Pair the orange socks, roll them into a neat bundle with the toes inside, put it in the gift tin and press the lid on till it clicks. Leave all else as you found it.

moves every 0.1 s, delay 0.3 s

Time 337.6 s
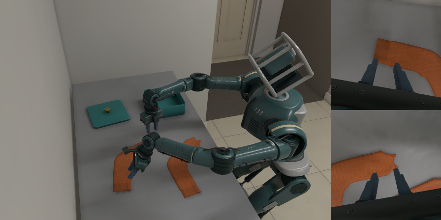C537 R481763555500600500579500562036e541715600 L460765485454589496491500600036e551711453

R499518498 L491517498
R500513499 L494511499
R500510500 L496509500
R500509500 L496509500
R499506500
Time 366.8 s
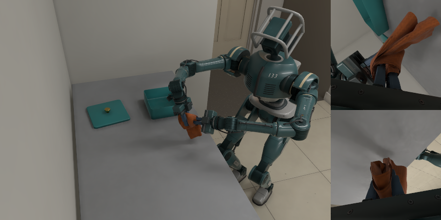C537 R528754560530593481554500584019e531718641 L531747558420531552479567428004e649726517

hold
hold
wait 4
L499499499500499500510
L500499499500499500509
hold
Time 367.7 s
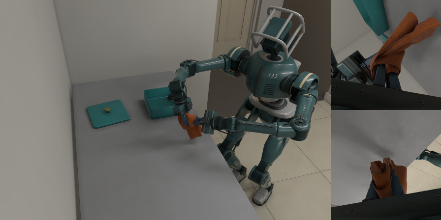C537 R528755560530594481554500584019e531718641 L531747558420530552479567429004e649726517

L501499498
L505497495
L510495492
R500501501 L514493489
L516492489
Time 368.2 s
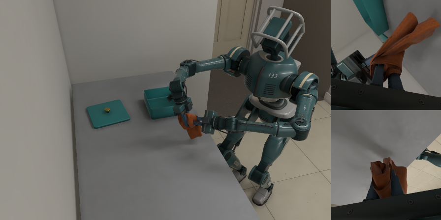C537 R529755559530593481554500584017e531718641 L532747558420531551480567428010e649726517

L517492489
R499500500500500500490 L517493489
R500500500 L518493488
R500498501 L521492486
R496491509 L526490482
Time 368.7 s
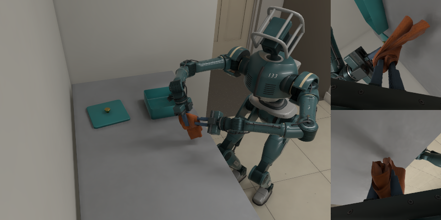C537 R529755559530593481554500584016e531719641 L538744554419531551480567428013e657725514

R491483519 L530488477
R487476527 L529488471
R485473530 L524489467
R484475533 L519489462e516497498
R482479535501498501500 L516489462
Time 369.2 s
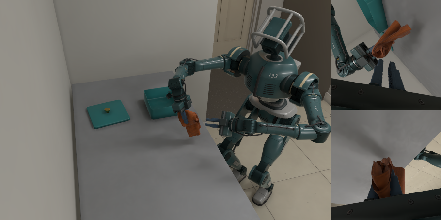C537 R527751563530593481554500584015e529717645 L551739544419530551480567428013e670724510

R480486541501489504500 L512491469
R477492546501480506500e497491526 L508494478
R475498549502475508500e499488530 L504497489
R474503551502473509500e500488532
R474506551502473509500e501491533
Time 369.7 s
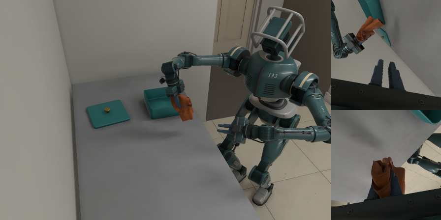C537 R518740582528594483549501587015e527713658 L562733526419530551480567428013e679723509

R474507551502473509500
R475508549502472509500
R476511546502473509500
R481521536501480507500
R487531525501488504500
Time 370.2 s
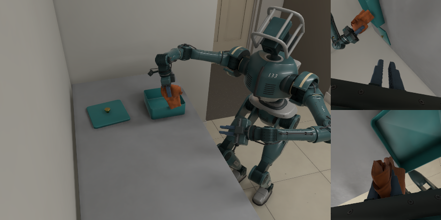C537 R504741608517598496503503600015e526708675 L563732523420531551480567428013e680723509

R493539513
R497542506501498501500
R498538508503499501500
R497530513506499502500
R495522519510499503500
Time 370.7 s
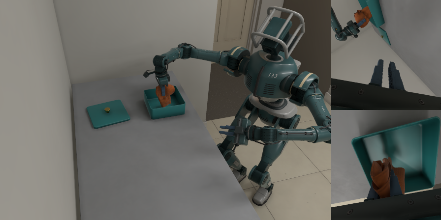C537 R495754625507600502474500596015e528714688 L563732523420531551480567428013e680723509

R494517522514499504500
R494513522517500505500
R494510520519500505500e497498488
R494509520522500506500e496498483
R494507520523500506500e496500482
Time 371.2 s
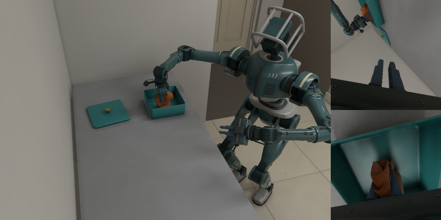C537 R493769633502599516473485595015e528718689 L563732524420531551480567428013e680723509

R496506517520500506500e497498484
R497504513515499504500e498495488
R498502507509499502500e499496492
R499500502e500497497
hold
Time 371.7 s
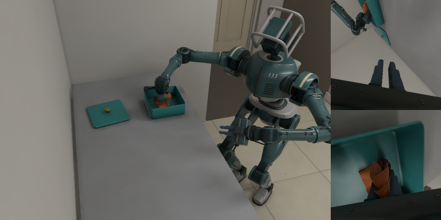C537 R490774643493586550477449583014e526718682 L562732523420531551480567428013e680723509

hold
R500500500501500500500
hold
hold
hold
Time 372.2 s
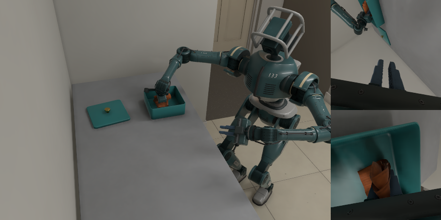C537 R489775645491582557478443579014e526716680 L563732523420531551480567428013e680723509

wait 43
R500498498497500499540 L500500500500500500540
R500496497493500498540 L500500500500500500540
R500495496492500498540 L500500500500500500540
R500495494493500498540 L500500500500500500538
R501493490494500498532
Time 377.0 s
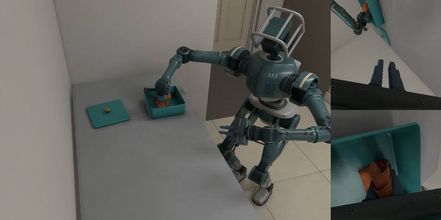C537 R489774644492584554477445581025e526716681 L562732523420531551480567428017e680723509

R503490487495500499500
R504487486495500499500
R504485486495500499500
R503478486495500498500e501486496
R503470485493500498500e502481498
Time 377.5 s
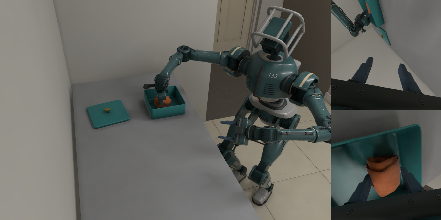C537 R490770640495590544476456586069e527715682 L563732523420531551480567428060e680723509

R501461485491500498500e503477498
R496460487489501497500e503479498
R478472493486506499500
R460489499483512501500
R450503505483514501500
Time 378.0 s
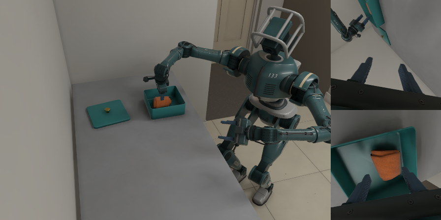C537 R491755632498595532474469591070e527708681 L563732523420531551480567428060e680723509

R450509507485513502500
R461509506489510502500
R474506504493507502500
R487503502
hold
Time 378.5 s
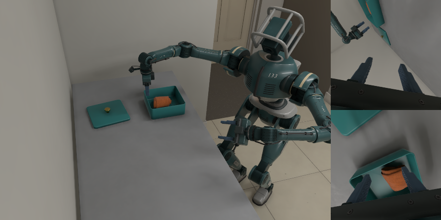C537 R472751632501600506492494600070e527706678 L562732524420531551480567428060e680723509

hold
hold
hold
B500498501
B500495503
B500491506
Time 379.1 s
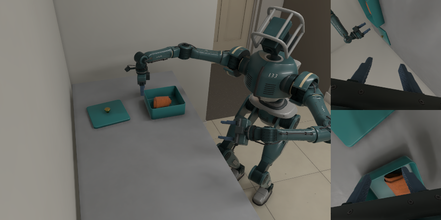C537 R465753633500600500499500600070e527708675 L563732523420531551480567428060e680723509

B500486508
B500482511
B500479513
B500476515
B501473516
